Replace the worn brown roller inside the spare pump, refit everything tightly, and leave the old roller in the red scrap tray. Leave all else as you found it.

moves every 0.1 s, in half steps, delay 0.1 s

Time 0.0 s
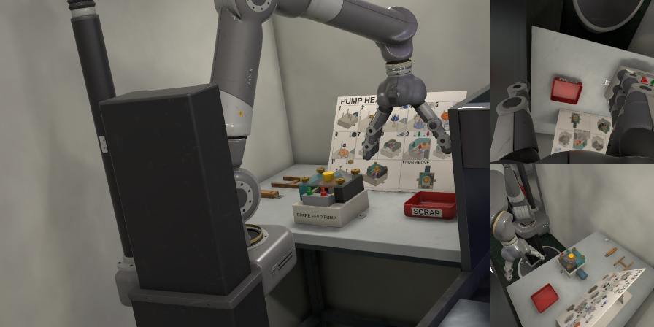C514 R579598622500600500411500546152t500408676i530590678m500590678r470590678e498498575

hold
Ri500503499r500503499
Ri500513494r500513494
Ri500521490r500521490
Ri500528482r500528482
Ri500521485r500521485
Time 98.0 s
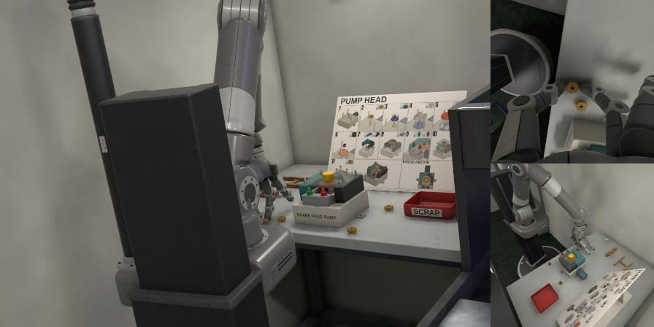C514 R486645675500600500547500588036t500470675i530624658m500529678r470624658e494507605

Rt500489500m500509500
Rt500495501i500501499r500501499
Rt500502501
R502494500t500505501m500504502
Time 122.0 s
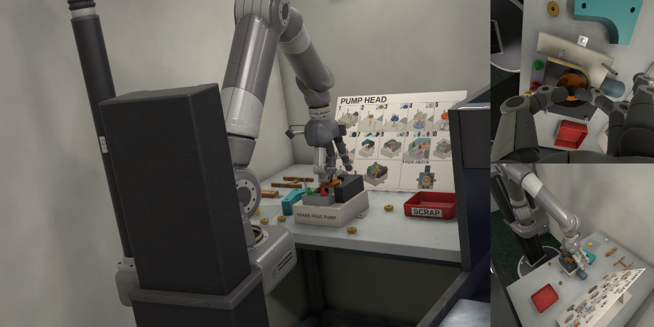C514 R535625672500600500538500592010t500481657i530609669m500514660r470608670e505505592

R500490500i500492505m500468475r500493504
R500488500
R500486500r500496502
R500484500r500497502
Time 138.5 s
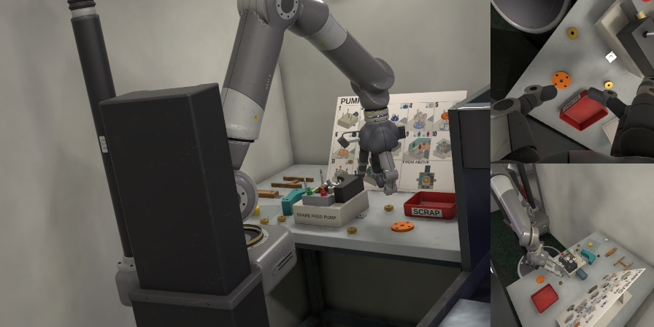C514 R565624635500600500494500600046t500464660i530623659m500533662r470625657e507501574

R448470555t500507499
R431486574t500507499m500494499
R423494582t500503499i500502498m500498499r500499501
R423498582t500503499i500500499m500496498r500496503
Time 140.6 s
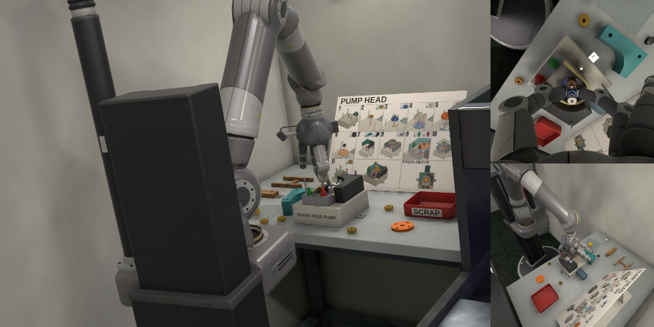C514 R529625671500600500494500600020t500477658i530625657m500521660r470625657e505504591

R500522500500500500500
R500516500
R500508500
hold
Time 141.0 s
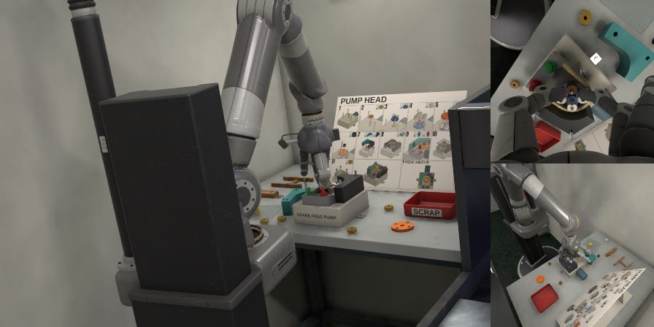C514 R529629671500600500494500600020t500477658i530625657m500521660r470625657e507505592

hold
Rt500505500m500495500
hold
Rt500505500m500495500
Rt500504500m500495500
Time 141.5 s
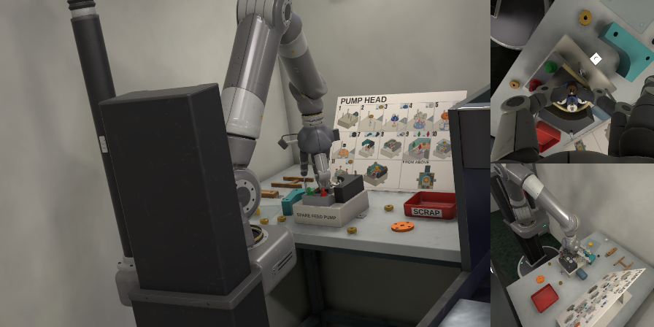C514 R529629671500600500494500600013t500481658i530625657m500517661r470625657e506505592

Rt500500499i500499501m500497498
Rt500501498i500496503m500494497r500497502
Rt500503497i500493506m500491495r500493506
Rt500504497i500493506m500492496r500492507
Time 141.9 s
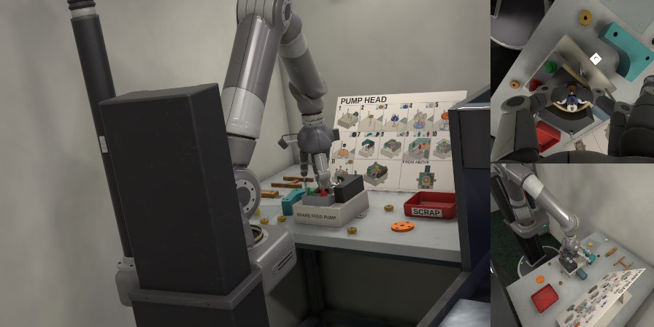C514 R529629671500600500494500600013t500480658i530621660m500516660r470621660e506505592

R500486500t500506497i500492506m500492496r500492506e502498492
R500462500i500492506r500492506
R514440495i500492506r500492506
R532426487500498500500i500492505r500492505
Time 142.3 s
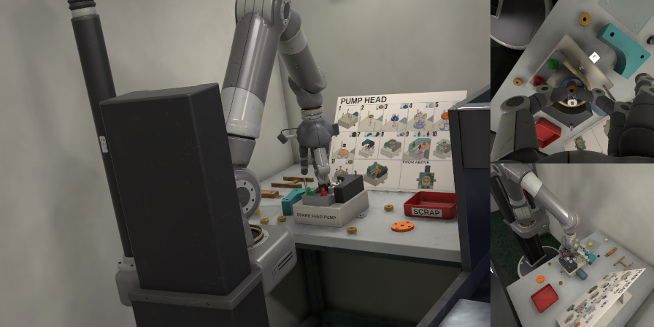C514 R530621671500600500494500600013t500480658i530613667m500516660r470612667e505503589

R561440476500496502500i500492505r500492505
R592472467498496501500i500492505r500496503
R610496462498496500500i500492505r500495503
R613502459500496500500
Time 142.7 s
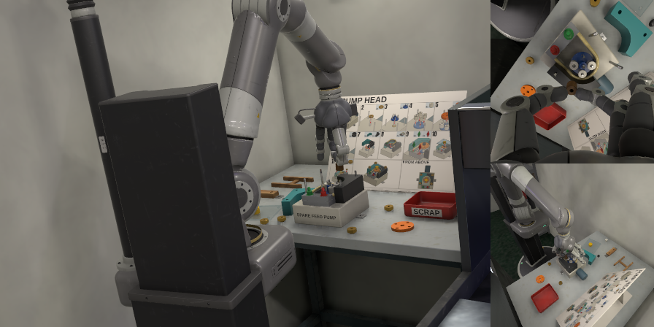C514 R549613665500600500491500600013t500480658i530603673m500516660r470607671e507503585

R611500457500494500500i500496502r500501499
R613500457
R612506461500496498500e554526490
R611510459500494498500i500499500
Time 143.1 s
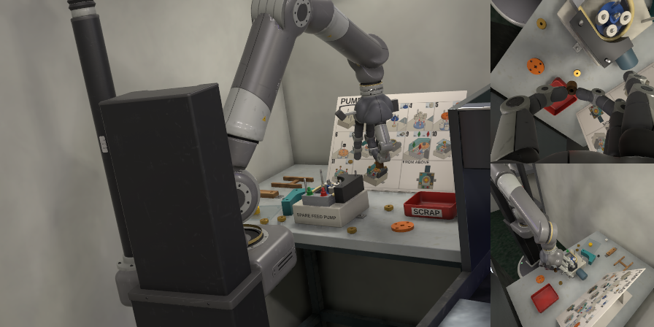C514 R574613656499600500487500599013t500480658i530599675m500516660r470602674e518508583

R604524461
R590542466500496500500i500498501
R570556476i500497501
R547566483499496498500
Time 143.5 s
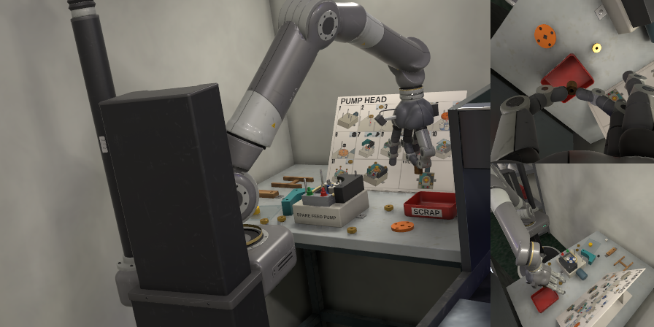C514 R594622648499600500484500599013t500480658i530597675m500516660r470603673e531517582

R523564491
R508554500500498498500
R502536500
R500516500
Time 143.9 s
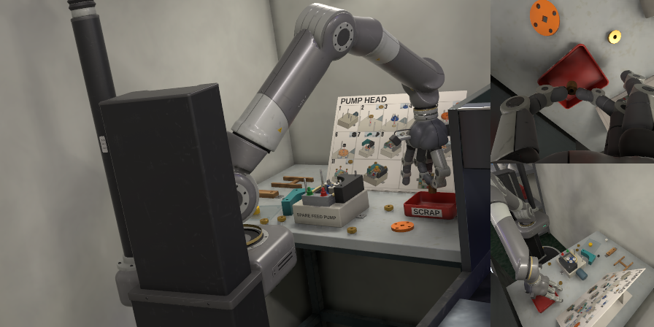C514 R598634647499600500482500598013t500480658i530595676m500516660r470603673e536522584

hold
hold
hold
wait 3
R501516502
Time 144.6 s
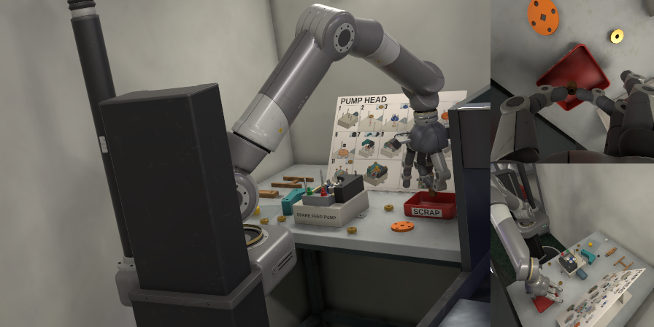C514 R598634647500600500482500598013t500480658i530595676m500516660r470603673e536521584

R501532504
R501540504
R500538502
R500528500
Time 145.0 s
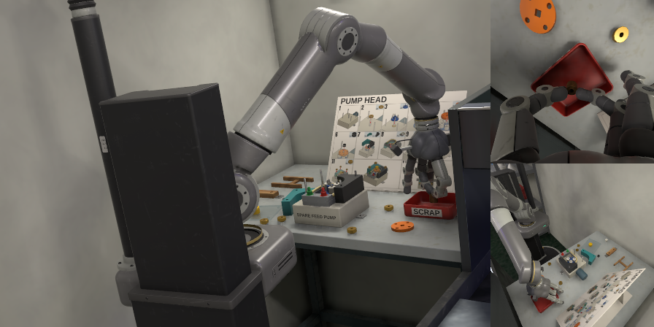C514 R598641648500600500482500598013t500480658i530595676m500516660r470603673e539525586

R500520500
R500510500
hold
R500500500
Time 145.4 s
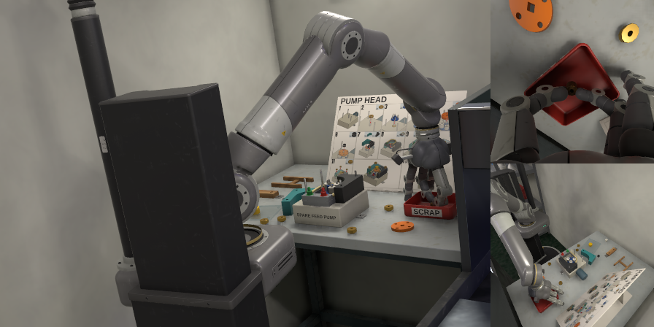C514 R598645648500600500482500598012t500481658i530595676m500516660r470603673e539526586

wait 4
Rt500503498m500496498r500503498
Rt500500499m500499500r500501500
Rt500498500m500502500
Rt500497500m500503500
Rt500495500m500505500
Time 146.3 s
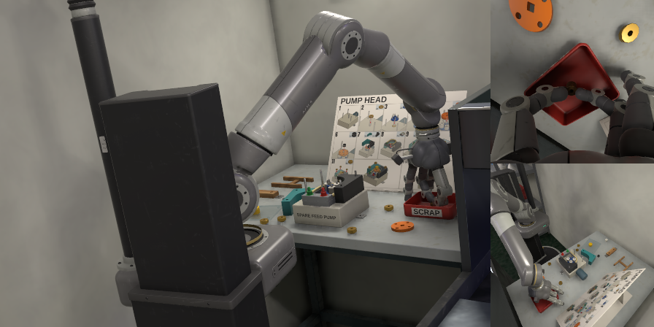C514 R598645648500600500482500598013t500480658i530595676m500516660r470603674e539526586

Rt500496500i500513493m500505500r500510494
Ri500520489m500504500r500513491
Ri500522486r500516488
Ri500517488
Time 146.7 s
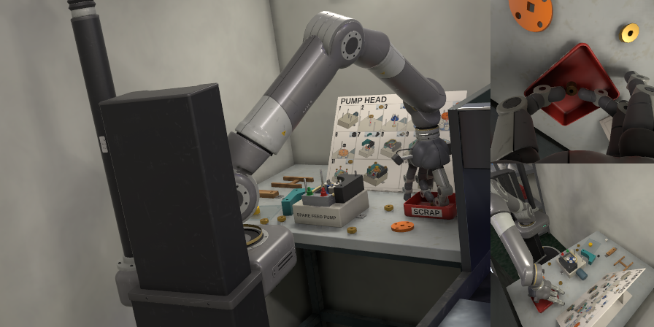C514 R598645648500600500482500598022t500476658i530609669m500521660r470612667e539526586

Ri500511491r500509492
R500486500i500507494r500506495
R500462500i500504497
R495434503500492500500r500503498
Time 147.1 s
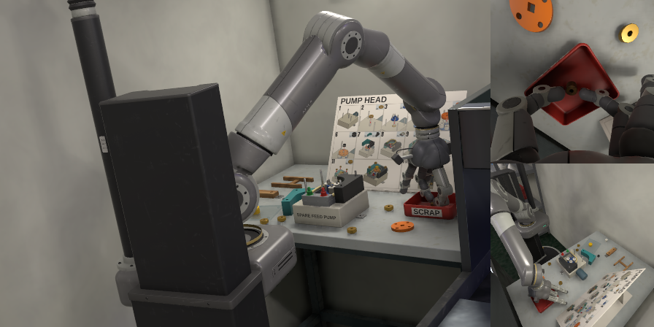C514 R598642648500600500482500598023t500475658i530623658m500522660r470623658e538524586

R488410507500478500500i500501499e474468481
R467406519500466500500
R440420535500460500500
R416446552500456500500i500504496
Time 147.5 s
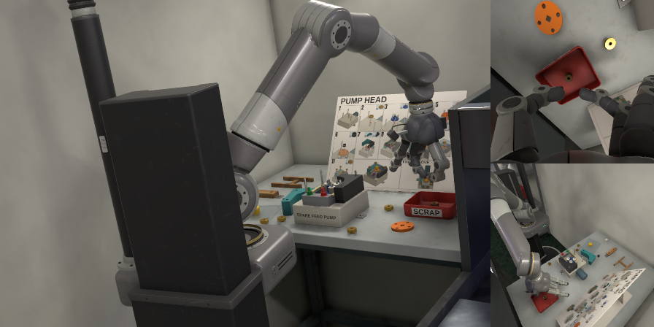C514 R593623651500600501463500593023t500475658i530621660m500522660r470624658e530516583

R404472559498456501500i500505496
R399488560500456500500
R397496562502456499500
R395498559502456499500i500501499
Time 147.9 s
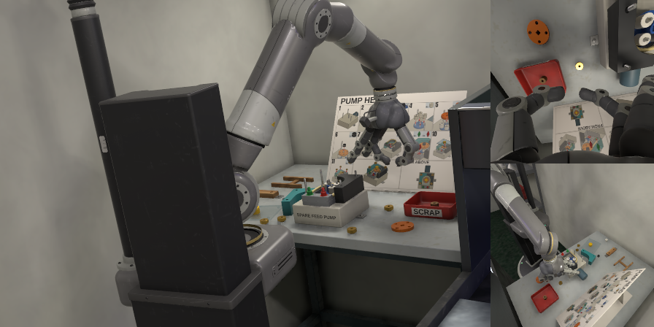C514 R571618664501600501434500575023t500475658i530624657m500522660r470624658e522511585

R397500562503454497500e480492514
R399502560505456497500
R399500560507456498500
R397498562509456498500
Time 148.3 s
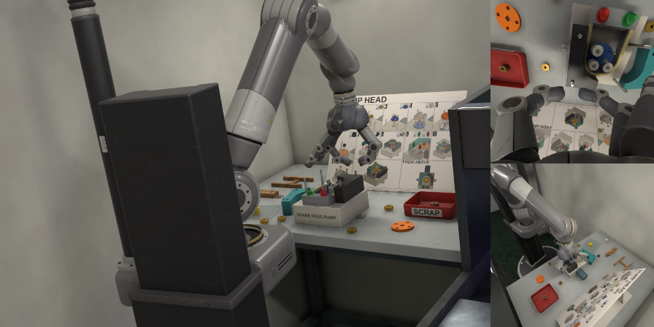C514 R548618677503600504412501547023t500475658i530625657m500522660r470624658e517509589

R397498560509456498500
R400500558508456500500
R399500560508456500500
R397500562508456500500
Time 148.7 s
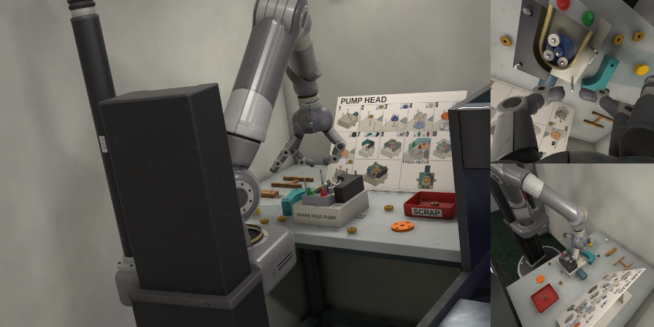C514 R525618691502599511401500514023t500475658i530625657m500522660r470624658e514510594

R397500560508456502500
R399500560506456501500
R401500563506456501500e505528548
R399500562506456501500
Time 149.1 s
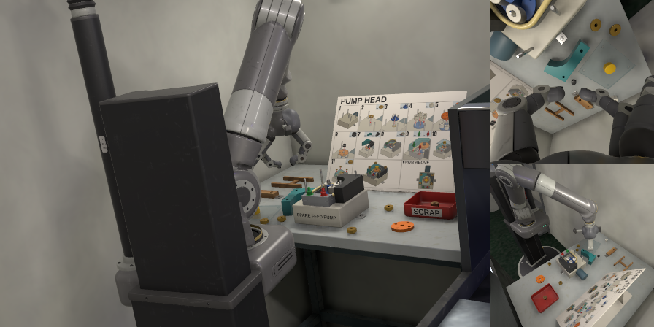C514 R502617704497599515402500479023t500475658i530625657m500522660r470624658e513514604

R399500560503456503500
R397504560501456502500
R399510560500456500500
R406524558502458500500
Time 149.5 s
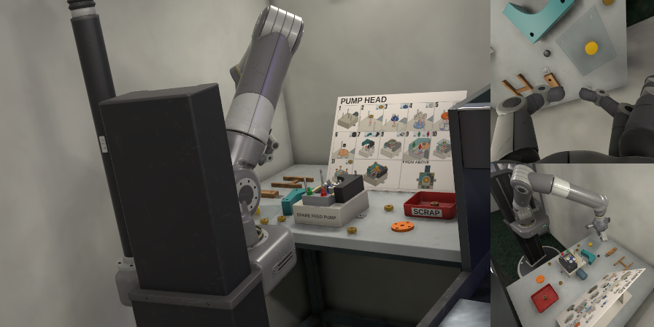C514 R478618718491599514415500447023t500475658i530625657m500522660r470624658e510523619

R416542552502460500500
R437558538502462500500
R459566525502468500500
R478562515502474500500
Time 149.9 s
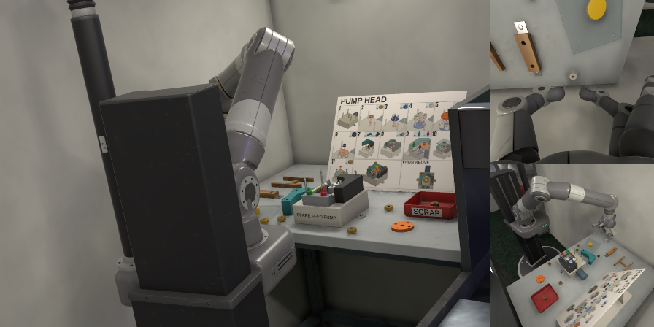C514 R461629728487599511435500424023t500475658i530625657m500522660r470624658e506535633

R490554508502478500500
R498538501502486500500
R500516500
hold
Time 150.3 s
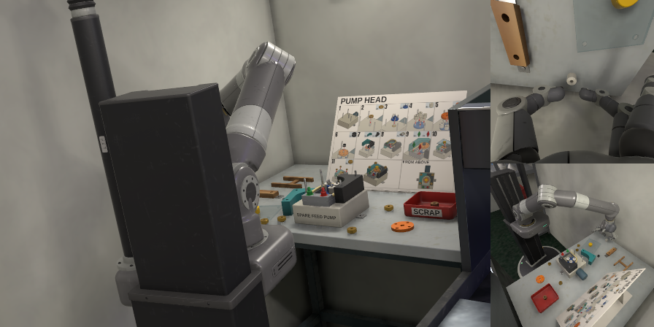C514 R459639729486599509447500416023t500475658i530625657m500522660r470624658e506540637

hold
hold
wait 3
R500514500t500501500i500499501m500498499e507514506
R501530502t500503499i500496503m500495498r500498502e508522510
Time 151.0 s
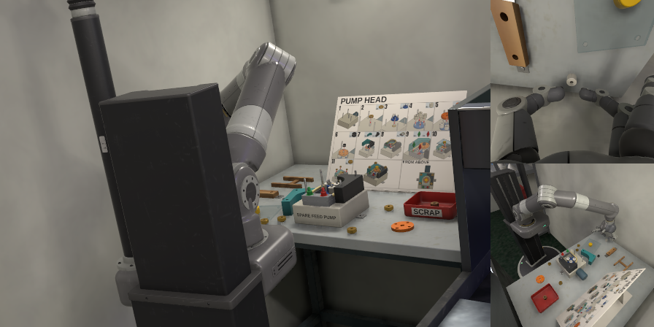C514 R459639729486598510446500416023t500475658i530625657m500522660r470624658e507541637

R501532502t500501499i500499500m500498499r500501499e504516509
R500522500t500503499i500498502m500496499r500499501
R500512498t500501500i500503498m500502501r500502498
Rt500500501
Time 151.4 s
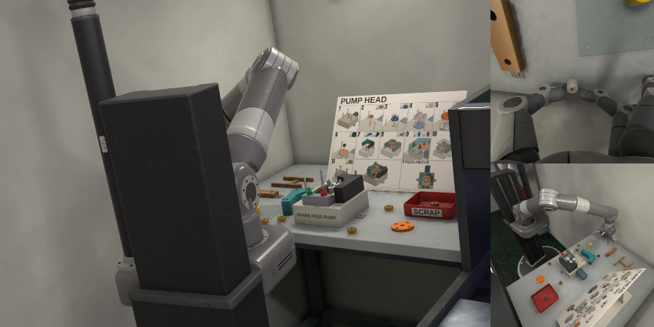C514 R459645730486598509446500416018t500477657i530623658m500518659r470623659e507544638

hold
Rr500503497
Ri500501499
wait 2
Rt500505500m500495500r500502498
hold
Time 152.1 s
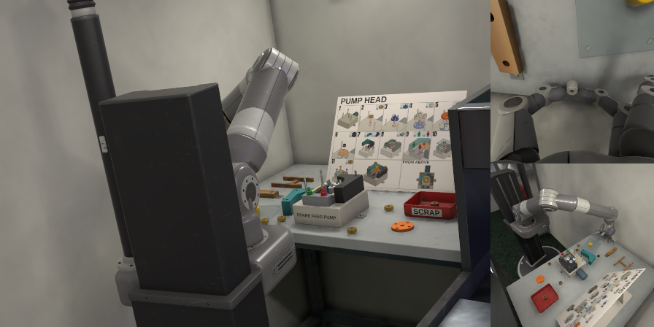C514 R459645730486598510446500416019t500478658i530623658m500520660r470622659e507544638

Rt500505500
Rt500504500m500495500
Rt500499500m500499500
Rt500500499i500500499m500496498r500502498
